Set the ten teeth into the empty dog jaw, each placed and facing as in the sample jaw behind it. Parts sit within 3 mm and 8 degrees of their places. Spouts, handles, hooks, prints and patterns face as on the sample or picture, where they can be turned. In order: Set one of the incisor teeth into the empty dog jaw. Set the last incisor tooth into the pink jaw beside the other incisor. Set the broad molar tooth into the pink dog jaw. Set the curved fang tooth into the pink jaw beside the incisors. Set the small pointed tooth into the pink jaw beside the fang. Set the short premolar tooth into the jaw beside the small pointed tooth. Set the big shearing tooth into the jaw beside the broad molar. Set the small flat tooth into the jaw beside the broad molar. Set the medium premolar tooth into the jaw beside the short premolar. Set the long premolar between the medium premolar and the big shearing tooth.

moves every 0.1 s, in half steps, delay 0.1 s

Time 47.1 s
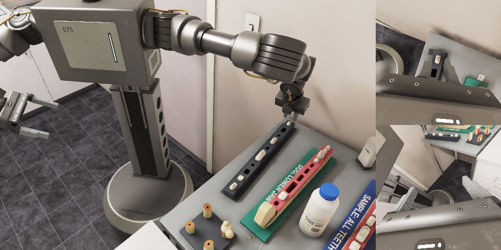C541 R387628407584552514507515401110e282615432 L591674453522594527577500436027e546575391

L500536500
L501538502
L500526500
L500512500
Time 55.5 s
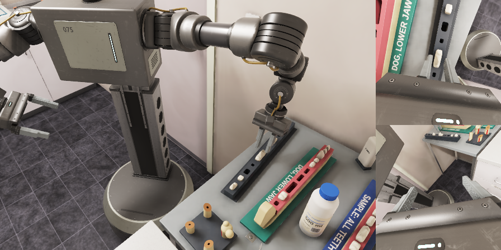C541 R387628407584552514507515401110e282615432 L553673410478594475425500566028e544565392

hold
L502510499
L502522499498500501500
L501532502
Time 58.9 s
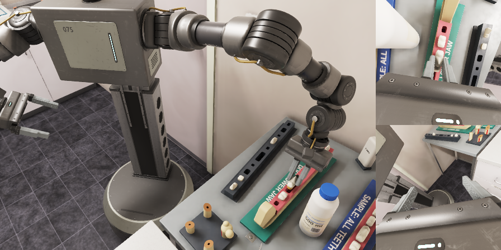C541 R387628407584552514507515401110e282615432 L568668372475594477432500573018e539562388

hold
L500498500500500500500
L500500500
hold
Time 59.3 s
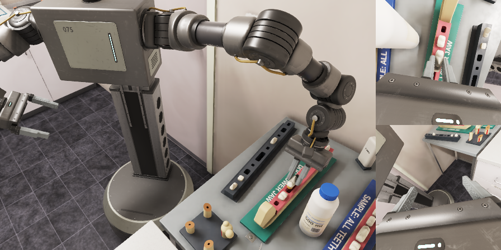C541 R387628407584552514507515401110e282615432 L568668372475594477433500574018e539562388

L500508500
L500514500
L500520500
L499524498
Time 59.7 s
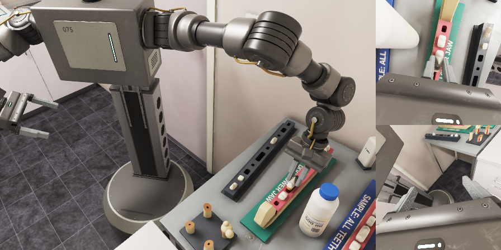C541 R387628407584552514507515401110e282615432 L568669372475594477433500574018e539564388

L500524500
L500520500
L500516500
L500514500
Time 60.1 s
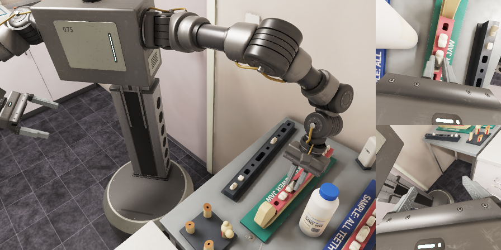C541 R387628407584552514507515401110e282615432 L568674372475594477433500574018e540567388

L502516499
L502522499
hold
hold
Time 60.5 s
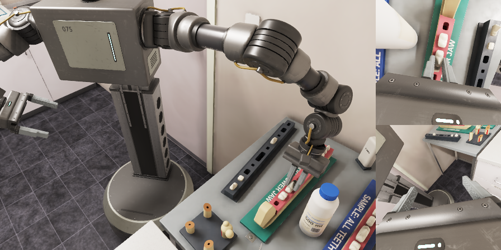C541 R386628408584552514507515401110e282615432 L568675372475594477433500574018e541568388

hold
L500512500502500499510
L500504500
L500502500
hold
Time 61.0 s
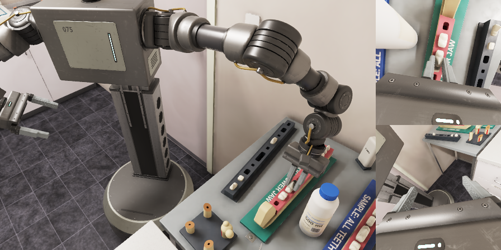C541 R387628407584552514507515401110e282615432 L568675372475594477433500574019e540568388

hold
hold
hold
L500500500
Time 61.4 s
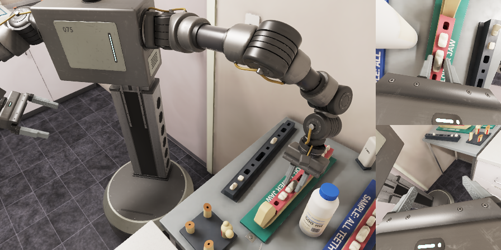C541 R387628407584552514507515401110e282615432 L568675372476594477433500574028e540568387

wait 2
L500492500
L500482500
L497466502
L491456505
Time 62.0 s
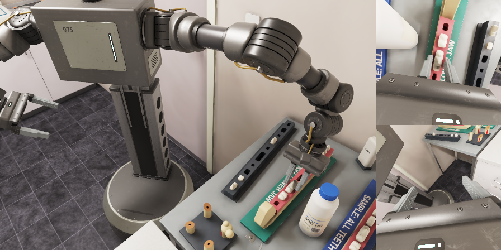C541 R387628407584552514507515401110e282615432 L568672372476594477433500574028e539566387

L477458508500498500500
L458470514501496502500
L434488525501494502500
L416504533500494500500e451480474
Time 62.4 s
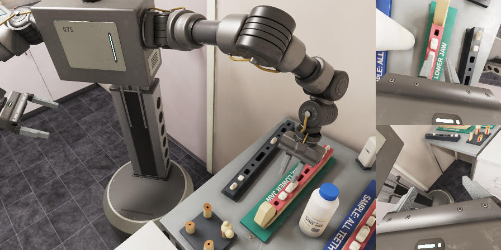C541 R387628407584552514507515401110e282615432 L562665374476594477431500572028e534559385

L402520538500492500500
L399530540500492500500
L410536536501492502500
L427538529501494502500
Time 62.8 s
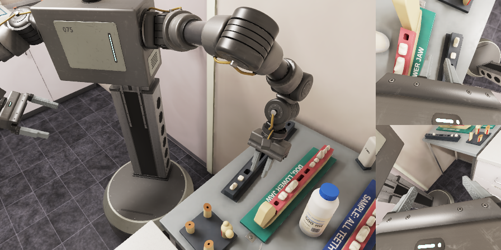C541 R387628407584552514507515401110e282615432 L541669382477594475427501568028e524558379

L452530520
L471518514500498500500
L486508508
hold
